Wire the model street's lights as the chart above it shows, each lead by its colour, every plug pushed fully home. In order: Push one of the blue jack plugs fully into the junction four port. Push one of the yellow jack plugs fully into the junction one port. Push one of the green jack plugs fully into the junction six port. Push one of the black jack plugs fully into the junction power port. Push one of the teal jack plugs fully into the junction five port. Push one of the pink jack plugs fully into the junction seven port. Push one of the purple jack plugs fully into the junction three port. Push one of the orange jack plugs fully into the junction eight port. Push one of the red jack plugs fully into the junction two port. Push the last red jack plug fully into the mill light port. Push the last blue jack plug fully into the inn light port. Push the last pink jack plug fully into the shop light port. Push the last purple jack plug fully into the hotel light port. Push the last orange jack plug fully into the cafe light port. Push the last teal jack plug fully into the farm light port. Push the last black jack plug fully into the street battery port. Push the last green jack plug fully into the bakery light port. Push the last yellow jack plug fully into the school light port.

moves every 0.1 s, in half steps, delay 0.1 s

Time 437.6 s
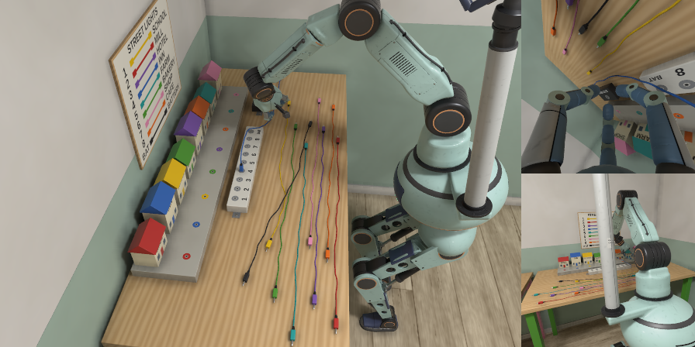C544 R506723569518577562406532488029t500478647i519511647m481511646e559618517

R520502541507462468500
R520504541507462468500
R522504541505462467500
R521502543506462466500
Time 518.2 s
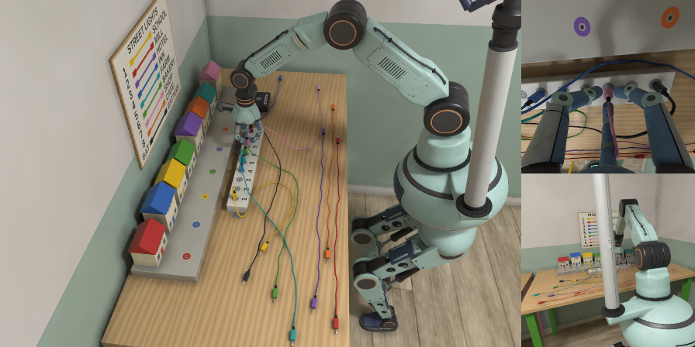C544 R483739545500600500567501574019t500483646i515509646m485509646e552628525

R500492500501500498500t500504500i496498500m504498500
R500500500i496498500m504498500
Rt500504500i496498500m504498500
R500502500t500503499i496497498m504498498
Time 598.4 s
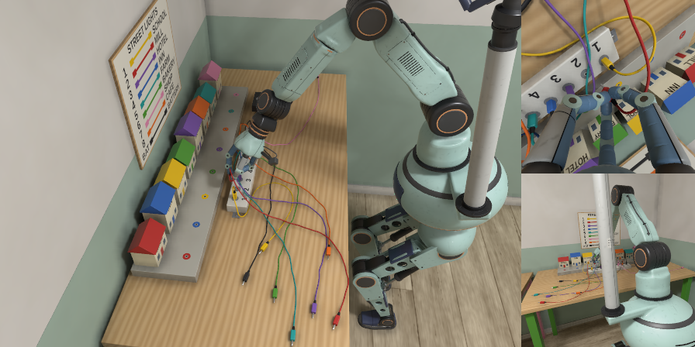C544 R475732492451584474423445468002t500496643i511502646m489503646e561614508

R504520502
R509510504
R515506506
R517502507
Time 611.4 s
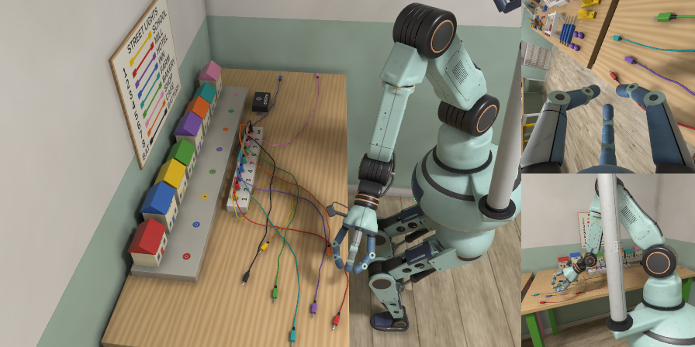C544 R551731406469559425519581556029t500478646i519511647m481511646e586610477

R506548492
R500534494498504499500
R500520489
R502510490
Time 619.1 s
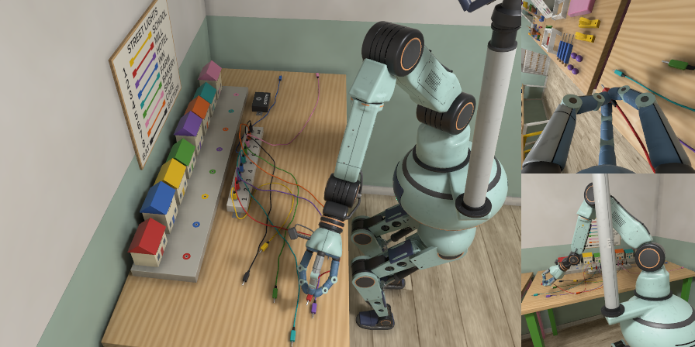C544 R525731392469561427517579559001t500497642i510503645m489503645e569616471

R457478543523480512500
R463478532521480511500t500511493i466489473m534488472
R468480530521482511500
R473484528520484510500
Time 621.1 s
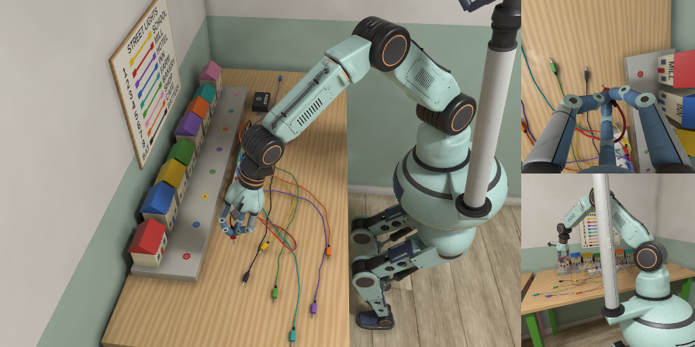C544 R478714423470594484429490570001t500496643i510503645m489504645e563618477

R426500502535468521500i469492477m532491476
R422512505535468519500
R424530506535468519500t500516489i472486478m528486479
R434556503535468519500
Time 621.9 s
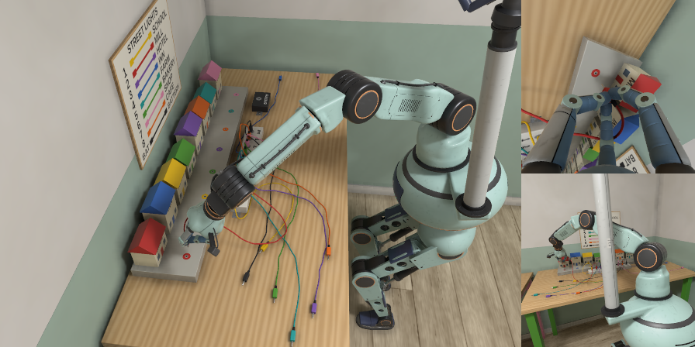C544 R449727426448585511417447519001t500497642i510503645m489503645e550644464

R493522508
R493510506
R497506503
R499504502
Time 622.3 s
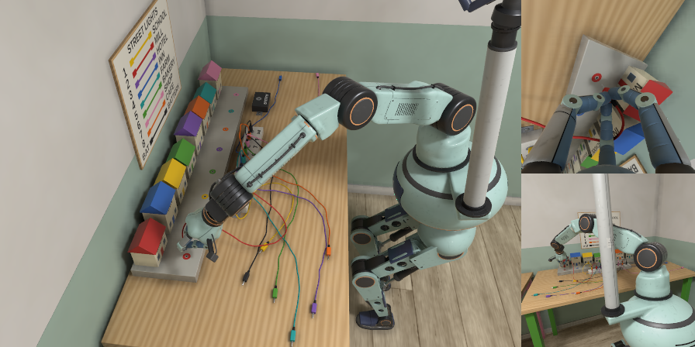C544 R447733427447584511418446518001t500497642i510503645m489503645e548648464

hold
hold
hold
R501508498
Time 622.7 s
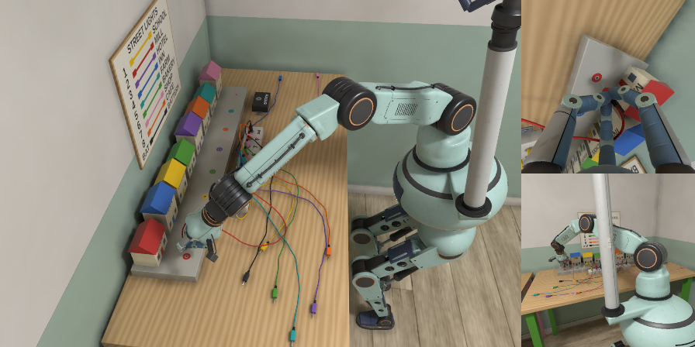C544 R447733428447584510418446518001t500497642i510503645m489503645e548648465

R503516497
R503520497
R503518499
R499514502
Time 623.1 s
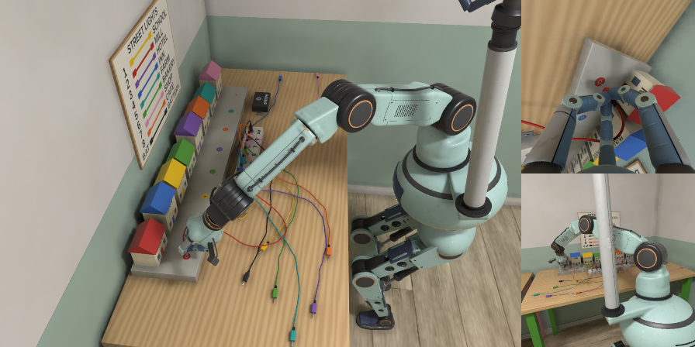C544 R447737427447584511417446517001t500497642i510503645m489503645e547649464

R497510503
R496506505
R497504503
R499506502
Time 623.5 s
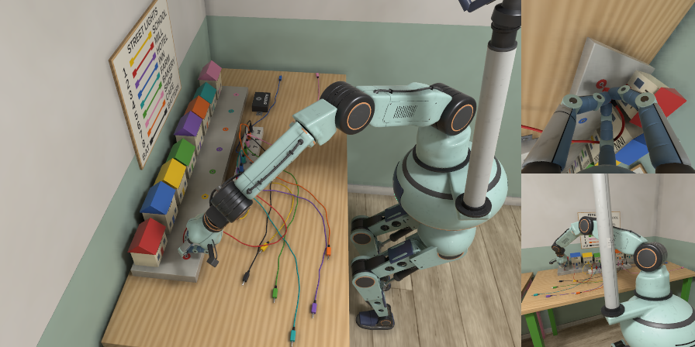C544 R447739428447584510418446518001t500497642i510503645m489503645e547651464

R499506502
R500508500
R501510498
R501510498
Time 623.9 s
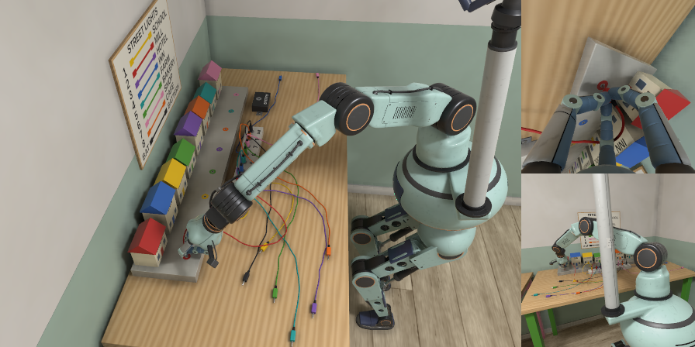C544 R447740428447584511418446518001t500497642i510503645m489503645e547652464

R500512500
R500512500
hold
hold
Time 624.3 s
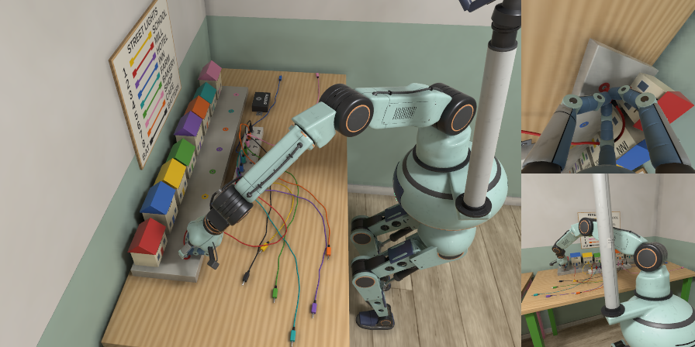C544 R447742428447584511418446518001t500497642i510503645m489503645e546652464

R500504500500500496500
R498502499499500493500t500508494i478491485m522490485
R498500499497502490500t500495501i493499496m507499496
R497500501497502486500t500485504i505506501m496505501
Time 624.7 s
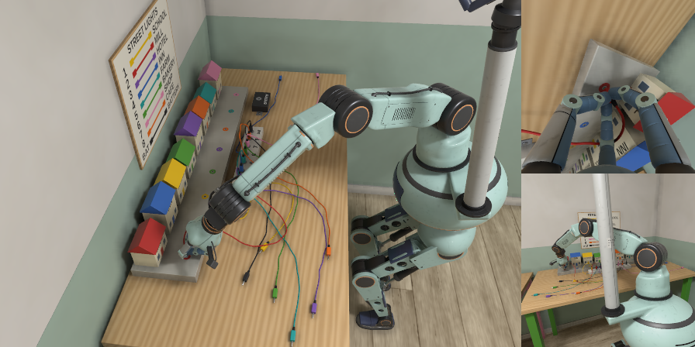C544 R447741428450586510416449518002t500496642i510503645m489503645e546653464

R497500501498500484500t500485505i506507502m495507502
R495500502497500481500t500488504i506507502m495507502
R493500501496500483500t500496501
R493500501497500486500i501501500m499501500
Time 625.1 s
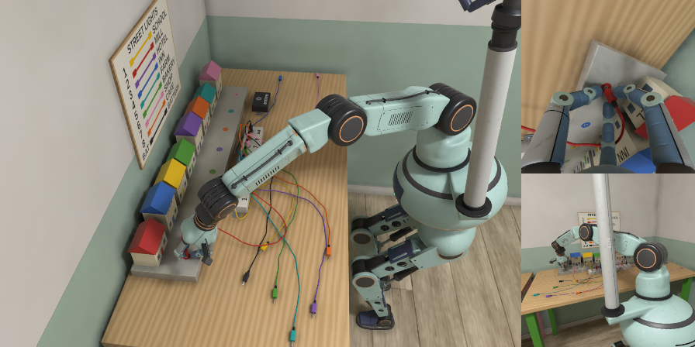C544 R446741428461592509410460520023t500480647i516510647m484510647e544660464

R496498500m500499500
R497500501499498497500i499499500
hold
hold
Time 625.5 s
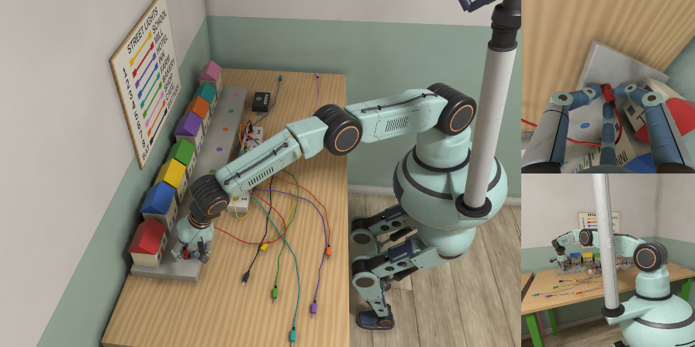C544 R445742428466594507408465519023t500481647i517510647m483510647e542667464

hold
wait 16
R498480499501502498500t500505500i496497500m504498500
R498466499
R500476500t500505500i495497500m505497500
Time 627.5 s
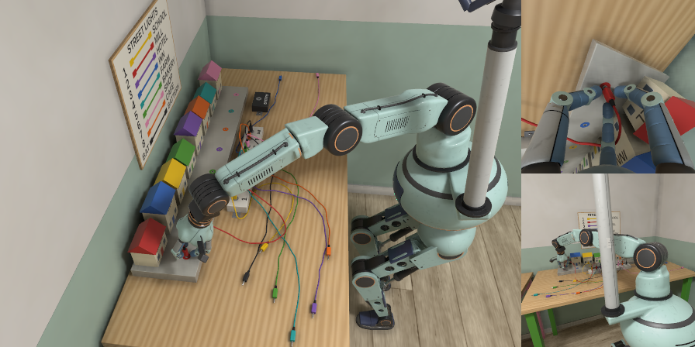C544 R445740428466594508408466520021t500482647i516509647m484509647e542668464

Rt500505500i495497500m505497500
Rt500503500i498499500m503499500
Rt500508496i489494494m510494494
R500502500t500501499i498499499m502499499
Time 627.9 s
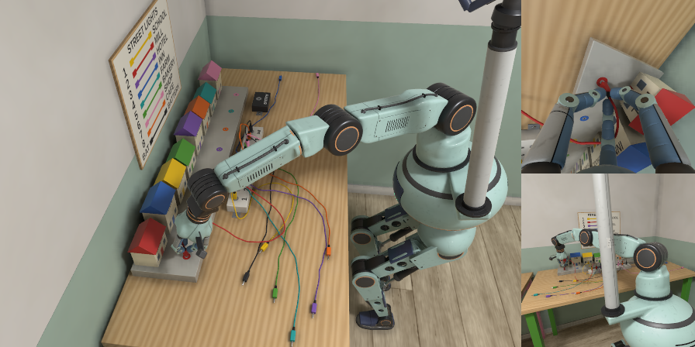C544 R445737428467594508408466520008t500488647i510506647m490506647e542667464

R500506500t500507497i490494495m510495495
R500510500t500512494i483491489m517491489
R502514501t500515491i479489485m521489485
R502518501t500512493i481490487m519490487
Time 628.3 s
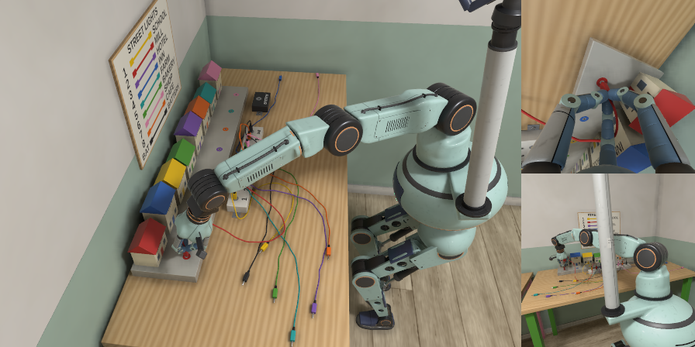C544 R445737428466594508408466520000t500493645i508503645m492504645e542667464

R501520498t500510494i483491489m517491489
R501522498m516491490
R501524498t500509495i484492490
R502524501
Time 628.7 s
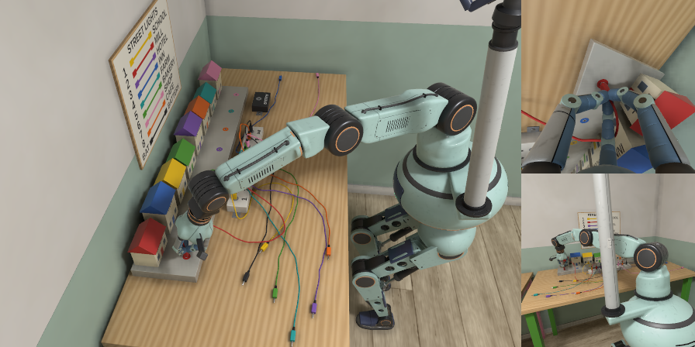C544 R445738428466594508409465520000t500494644i508503645m492504645e542668464

R502520501
R504518502
R503518503
R501518503
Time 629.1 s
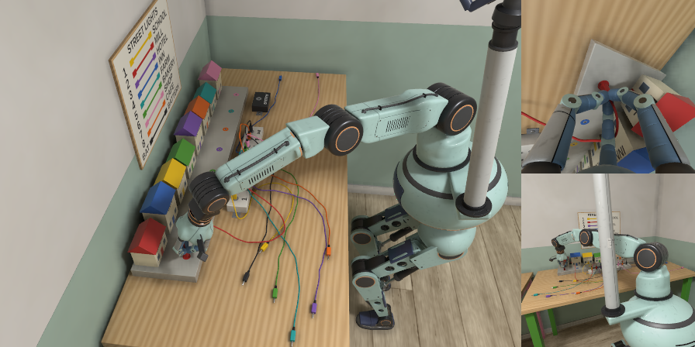C544 R446739428466594508409465520000t500494644i508503645m492505645e542667464

R499518502m516491490
hold
hold
R500508500t500508496m515491491
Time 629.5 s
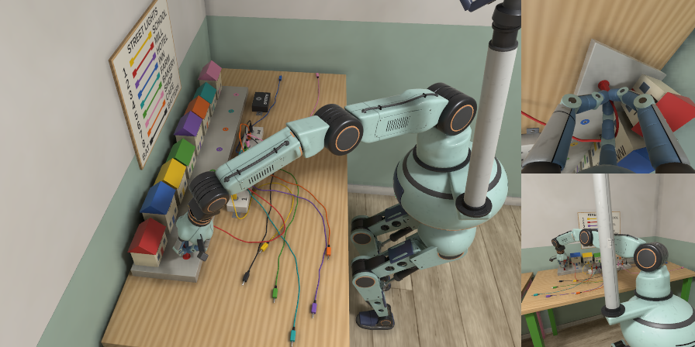C544 R445739428466594507409465520000t500494644i508503645m492505645e542667464

R498500499t500502498i491496494m509495494
R498498499t500492501i502502499m498501499
R500496500t500485502i510507501m490506501
Rt500485503i512508502m489507502
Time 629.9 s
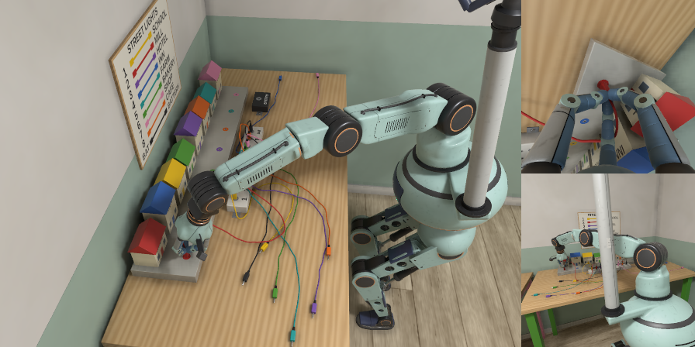C544 R445739428467594508408466520002t500492644i508503645m491504645e542668464

Rt500491502i510507502m490507502
Ri504503501m496503501
Rm498502500
hold
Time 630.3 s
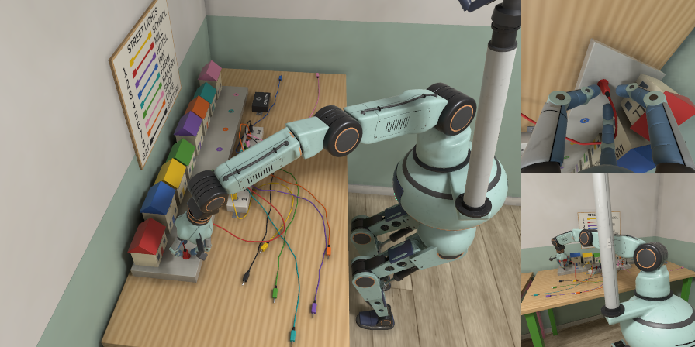C544 R445738428467594508408466520029t500478647i519511647m481511647e542668464

hold
hold
R502496501
R509482499m500500501
R517462501
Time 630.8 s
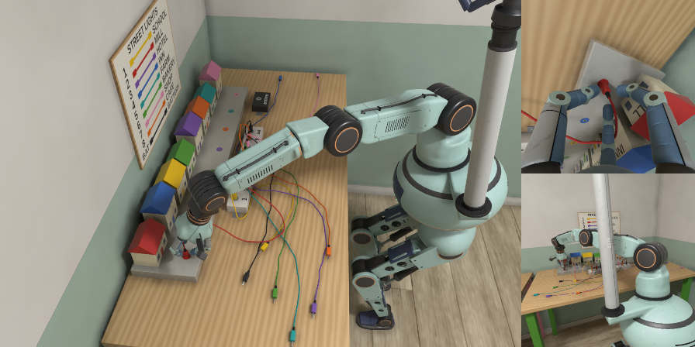C544 R445738428467594508408466520029t500477647i519511647m480512646e542667464

R531440508501498498500
R544424525502496496500
R553432556506490492500
R556450586509486489500
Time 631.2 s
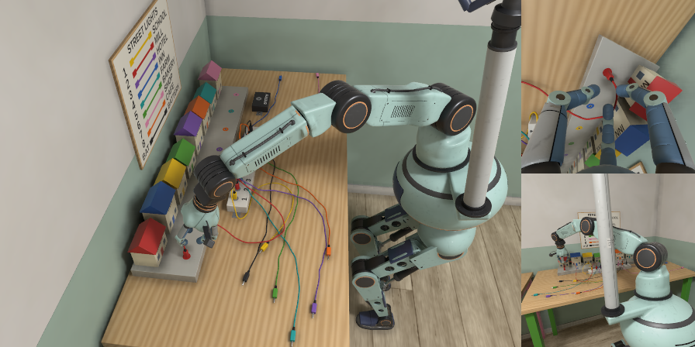C544 R452726430467594508408466518029t500477647i519511647m480512647e546648467

R553468604511484485500
R548482610511484483500
R545488611511482483500
R547488612514480482500
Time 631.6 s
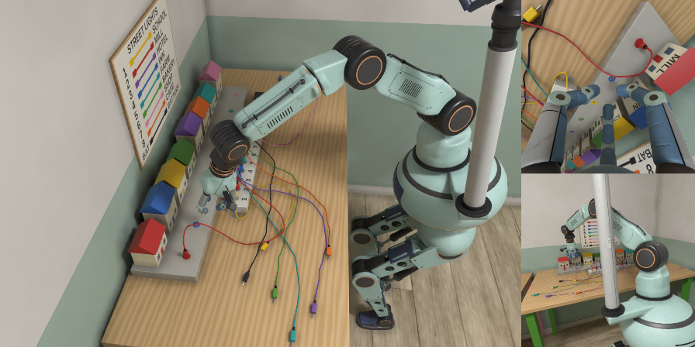C544 R464718452475596511404474505029t500477647i519511647m480512647e553627480

R547488612515480480500
R546490614515480480500
R546490614515478480500
R546488614515478480500
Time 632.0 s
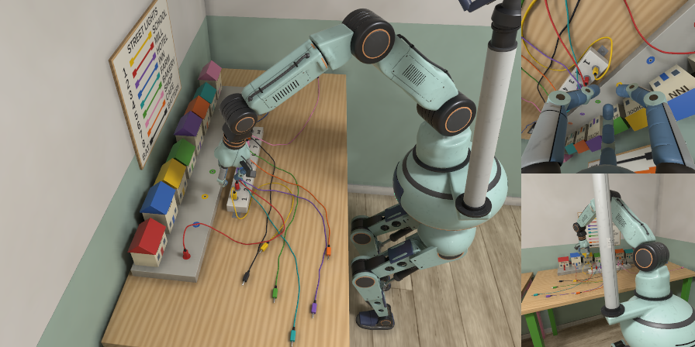C544 R474715477485597517402487488029t500477647i519511647m480512647e559617491

R545488611517478479500
R544490613517476479500
R544492615517474479500
R541494616518474477500
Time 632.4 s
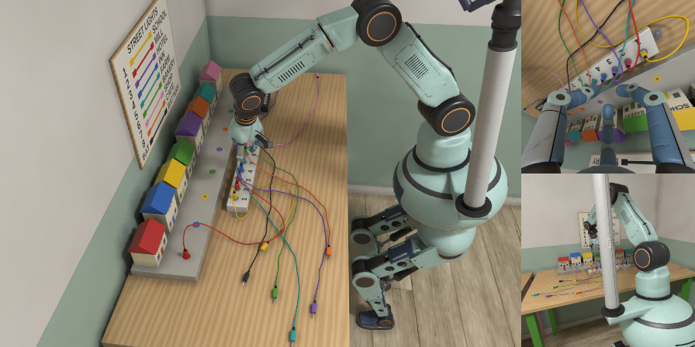C544 R485712501495596526405503470029t500477647i519511647m480512647e564611499

R535500616518476477500
R529506618518476477500
R526510621518474477500
R520512621517474479500
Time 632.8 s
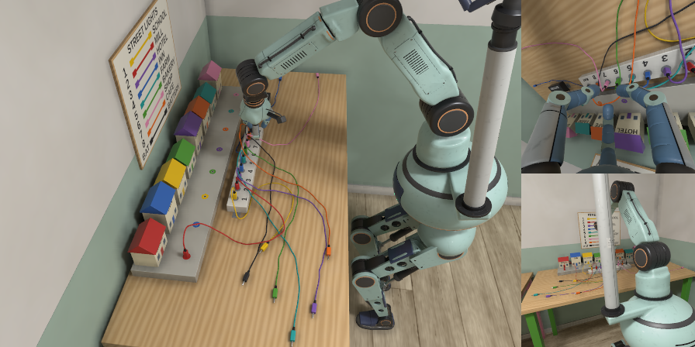C544 R494712528505593537415523453029t500477647i519511647m480512647e566610506

R519514622517474479500
R520516621519474480500
R519516622519474480500
R519514622517474479500
